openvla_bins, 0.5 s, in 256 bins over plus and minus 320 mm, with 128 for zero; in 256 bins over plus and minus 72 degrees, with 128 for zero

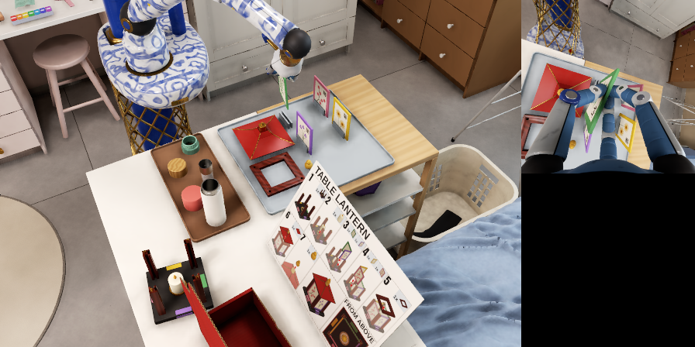R 65 -308 1537, -10 8 99, 97 -23 12, 1, tips 0 -11 147, 5 5 146, -6 5 145. Base. Camera 1195, -4 -65 -75

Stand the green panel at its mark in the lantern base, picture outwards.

115 148 103 113 173 165 12 128 128 128 128 128 128 128 128 128 128 128 128
